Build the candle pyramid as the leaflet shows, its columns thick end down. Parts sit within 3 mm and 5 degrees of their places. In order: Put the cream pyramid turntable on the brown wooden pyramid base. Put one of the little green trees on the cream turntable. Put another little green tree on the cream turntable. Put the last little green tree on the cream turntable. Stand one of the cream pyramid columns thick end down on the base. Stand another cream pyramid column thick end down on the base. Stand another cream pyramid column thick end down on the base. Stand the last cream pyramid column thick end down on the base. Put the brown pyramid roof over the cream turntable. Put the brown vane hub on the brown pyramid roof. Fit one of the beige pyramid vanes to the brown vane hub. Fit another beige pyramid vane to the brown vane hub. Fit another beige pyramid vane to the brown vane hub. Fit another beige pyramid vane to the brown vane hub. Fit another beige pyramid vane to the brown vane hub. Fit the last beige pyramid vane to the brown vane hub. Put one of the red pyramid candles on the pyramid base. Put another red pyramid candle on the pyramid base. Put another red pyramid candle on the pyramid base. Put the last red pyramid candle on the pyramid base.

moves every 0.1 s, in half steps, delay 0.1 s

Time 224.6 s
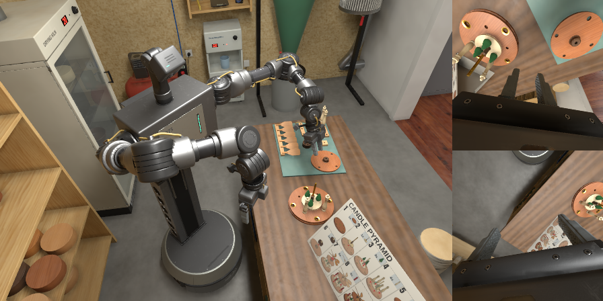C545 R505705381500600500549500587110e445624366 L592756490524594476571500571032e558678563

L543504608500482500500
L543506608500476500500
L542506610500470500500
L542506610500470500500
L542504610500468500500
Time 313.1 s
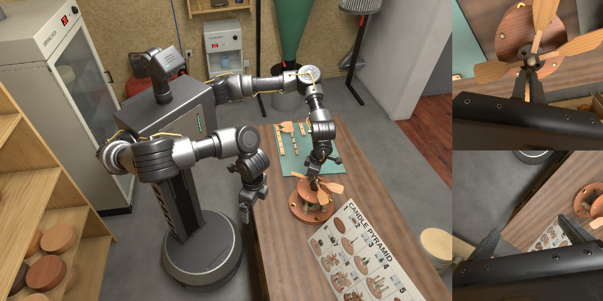C545 R505705381500600500549500587110e445624366 L573759450492600503458499409009e571664503

L498506499
hold
L500500500
hold
L500500500500500500510
L500500500500500500506
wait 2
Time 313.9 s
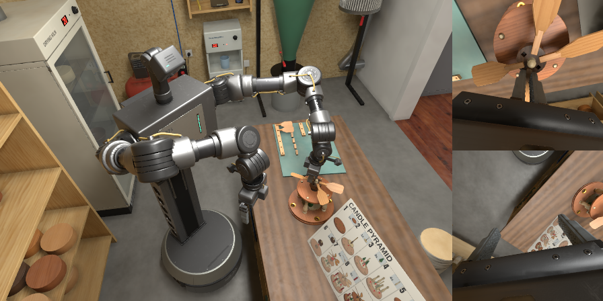C545 R505705381500600500549500587110e445624366 L573760450492600503458500409009e571665502

hold
hold
hold
L499490502
L501474504500500500506
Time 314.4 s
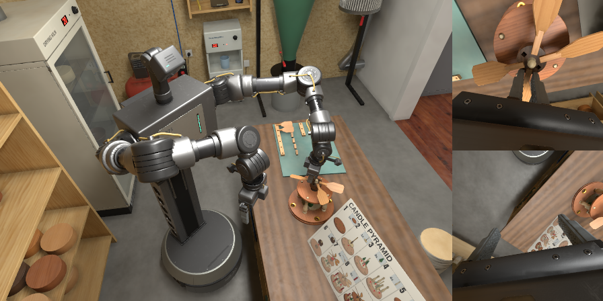C545 R505705381500600500549500587110e445624366 L573760450492600503458500409015e571665502

L511468525
L526472557500496500500
L541486587500490500500
L548500606500486500500
L551512611500484500500
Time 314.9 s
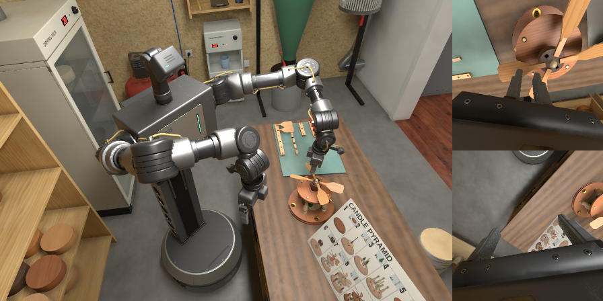C545 R504705381500600500549500587110e445624366 L579755462492600503462500407021e571662513

L549518608499482497500e492508592
L548520606501480498500
L548520606501480498500
L545522609501480498500
L539526615501480496500
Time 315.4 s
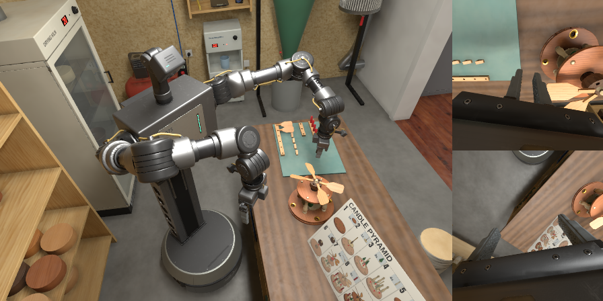C545 R504705381500600500549500587110e445624366 L592759489493600501478499403021e569665535

L528528616501480496500
L518526615501480496500
L505526615499480497500
L494526616499482497500
L482528616501486498500
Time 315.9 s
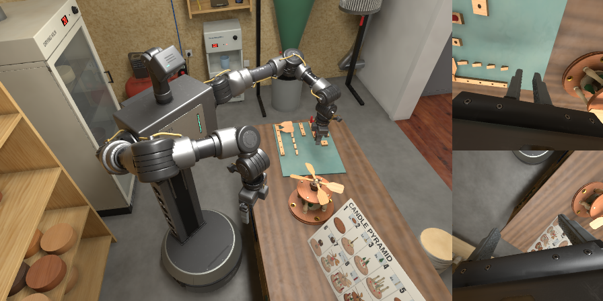C545 R505705381500600500549500587110e445624366 L597766518495600500495499400021e563671556

L472526613501490496500
L461526609
L449526606
L442524601501500498500
L437524599501500496500
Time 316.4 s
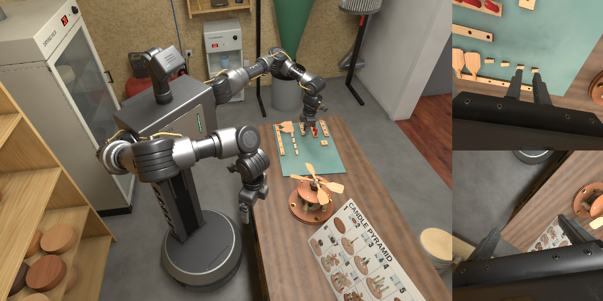C545 R505705381500600500549500587110e445624366 L588773546497600499501499400021e548678577

L431524598
L430526595501500498500
L430530593
L432534594501500498500
L436538587
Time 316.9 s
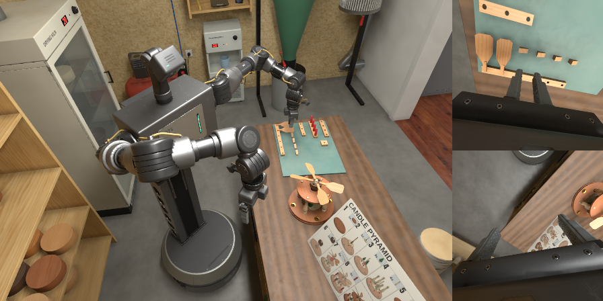C545 R504705381500600500549500587110e445624366 L571780570499600500501500400021e527682595

L445544575e438514529
L460544554e457518518
L478540529e481514507
L492526512
L497512501
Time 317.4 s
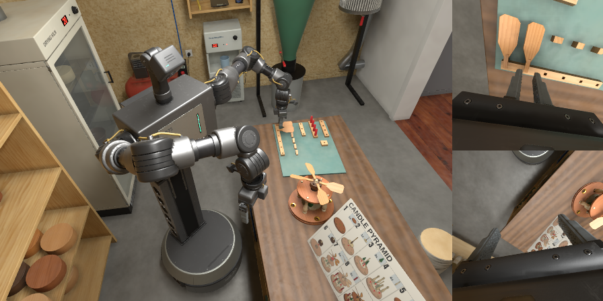C545 R504705381500600500549500587110e445624366 L561790584499600500501500400021e514685601

hold
hold
hold
L498510499
L498522499499500497500
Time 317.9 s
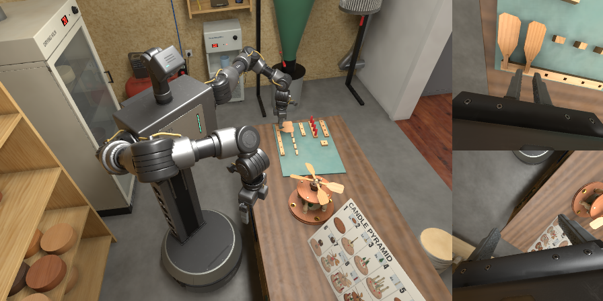C545 R504705381500600500549500587110e445624366 L560791584500600500501500400021e514685601

L499530497
L498532499
L500532500
L499528502
L500522500
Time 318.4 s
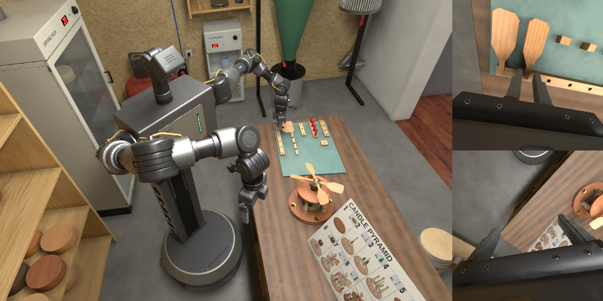C545 R504705381500600500549500587110e445624366 L560799584500600499501499400021e516688600

L501514498
L501508498
hold
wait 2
L498500499500500500479
hold
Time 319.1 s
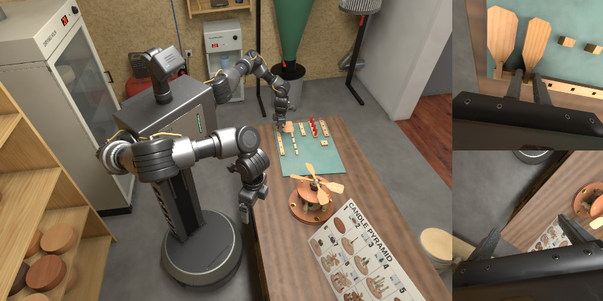C545 R505705381500600500549500587110e445624366 L560801584501600499501499400021e518689599

hold
hold
hold
hold
L500494500
L500486500e492498504
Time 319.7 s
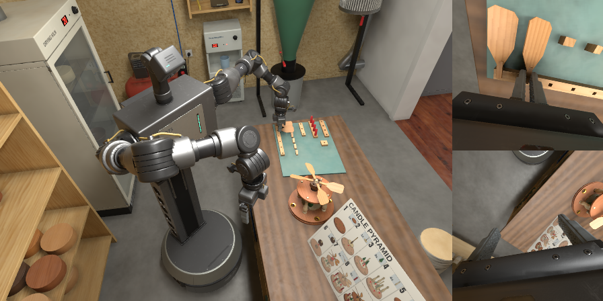C545 R505705381500600500549500587110e445624366 L560801584501600500501499400009e518689599

L500480500e490496505
L498478499e487494506
L498484499
L500492500
hold
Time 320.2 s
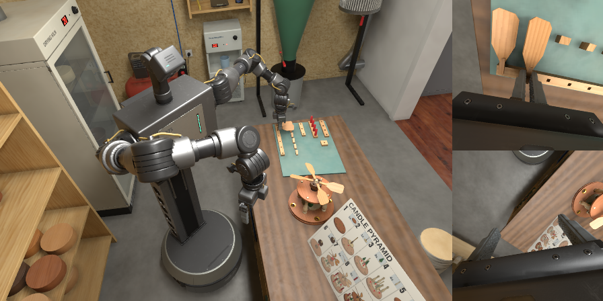C545 R504705381500600500549500587110e445624366 L560797584501600499501499400009e516688600

hold
hold
L501480492
L504460476
L509446446500498500500
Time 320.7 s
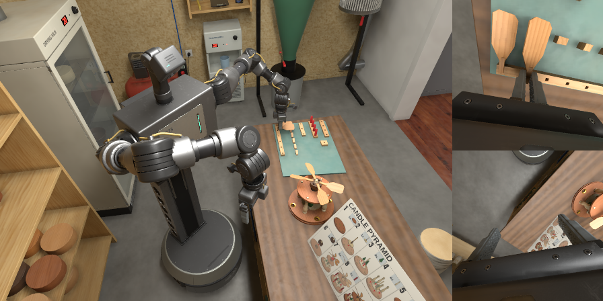C545 R505705381500600500549500587110e445624366 L561795583501600499501499400009e515687600

L516444417500494500500e526488490
L520448397500490500500e542496480
L521454389499486502500e558496470
L523458388499484502500e571484462
L521460387500484500500e580478452
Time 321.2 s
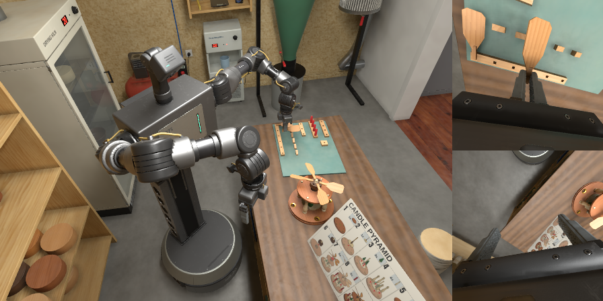C545 R505705381500600500549500587110e445624366 L565782561501600499509499400009e522684597

L520460387500484500500
L520460387499482502500
L522460385499482502500
L521462387500482500500
L520460387500482500500
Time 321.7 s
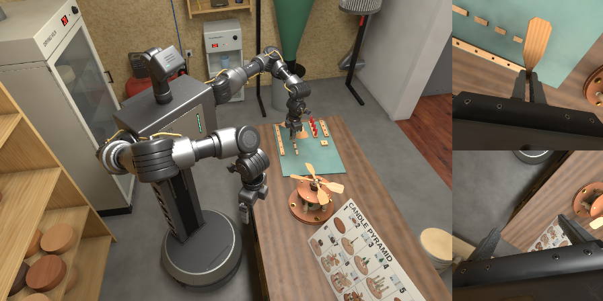C545 R504705381500600500549500587110e445624366 L570772533501600500523500403009e542679584

L521460387500482500500
L521460387500484500500
L521460387500484500500e561468402
L520460387500482500500e556462398
L521458387500482500500e548462396
